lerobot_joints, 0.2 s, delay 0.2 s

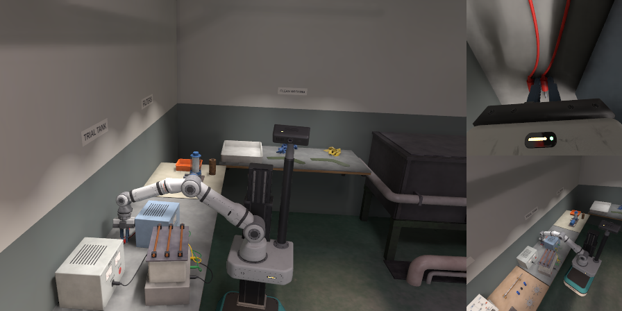R joints 84 51 60 12 70 80, 173 -680 14, 19 4 -98, -21 98 0, 14. Torso joints 339. Base. Camera 1695 119 1048, -94 -14 -31, -16 99 4
{"j1.pos": 84.1, "j2.pos": 51.0, "j3.pos": 60.4, "j4.pos": 11.8, "j5.pos": 70.3, "j6.pos": 79.8, "grip.pos": 12, "t1.pos": 339.0, "forward.pos": 0.0, "left.pos": 0.0, "turn_left.pos": 0.0}

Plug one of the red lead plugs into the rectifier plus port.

{"j1.pos": 84.2, "j2.pos": 49.7, "j3.pos": 58.7, "j4.pos": 11.6, "j5.pos": 73.1, "j6.pos": 80.4, "grip.pos": 0, "t1.pos": 338.9, "forward.pos": 0.0, "left.pos": 0.0, "turn_left.pos": 0.0}
